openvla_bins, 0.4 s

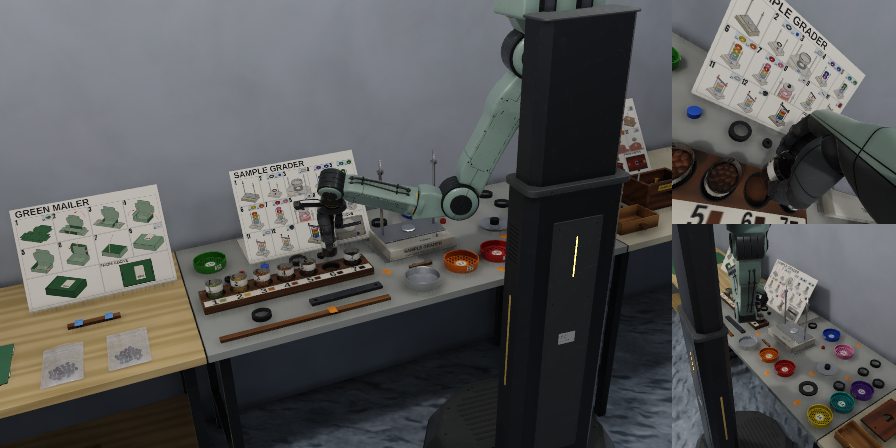R -22 52 1910, 7 90 42, -6 -42 91, 40, tips 19 25 149, 31 83 150, 8 84 150, -13 52 68. Base. Camera 957, -6 -90 -42

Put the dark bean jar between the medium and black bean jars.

128 142 121 129 124 128 56 128 128 128 128 128 128 128 128 128 128 128 128 128 128 128
